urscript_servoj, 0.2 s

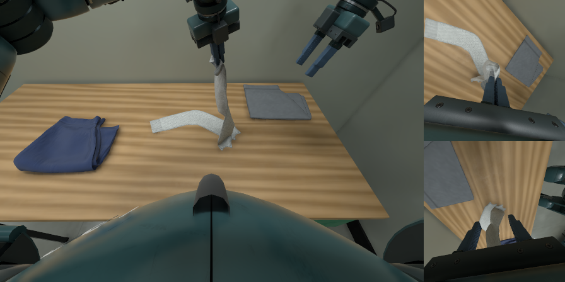R joints -53 141 48 71 141 -82 -72, 536 -257 1102, -4 34 -94, -100 0 4, 60. L joints 109 8 -97 67 -80 77 81, 577 -21 1100, 28 -16 -95, 35 -90 26, 3. Torso joints 394. Base. Head 0 52. Camera 105 0 1315, 62 0 -78, 0 -100 0
servoj([-0.9221, 2.4540, 0.8453, 1.2363, 2.4689, -1.4236, -1.2603]) # right
rq_move(116) # right
servoj([1.9084, 0.1478, -1.6901, 1.1633, -1.3918, 1.3492, 1.4192]) # left
rq_move(247) # left
set_torso([0.394])
set_base([0.000, 0.000, 0.0000])
set_head([-0.0020, 0.9008])

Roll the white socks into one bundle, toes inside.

servoj([1.8653, 0.1612, -1.7100, 1.1177, -1.4071, 1.3354, 1.3538]) # left
rq_move(252) # left
